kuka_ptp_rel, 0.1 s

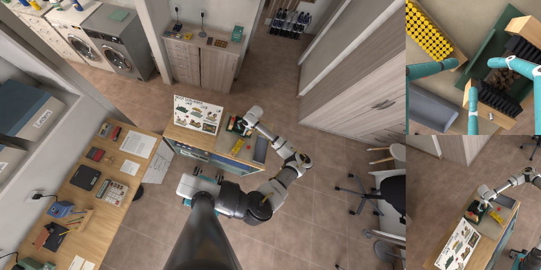R joints 67 39 -82 104 71 -87 61, 561 -150 133, 0 0 -100, 100 5 0, 51, tips 0 -32 200, 28 16 200, -28 16 199. Torso joints 507. Base. Camera 30 10 1186, 34 13 -93, 34 -94 -1

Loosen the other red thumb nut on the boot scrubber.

PTP_REL {A1 0.41, A2 -2.53, A3 1.05, A4 -2.81, A5 0.09, A6 -1.14, A7 8.90}
GRIP(51.4)
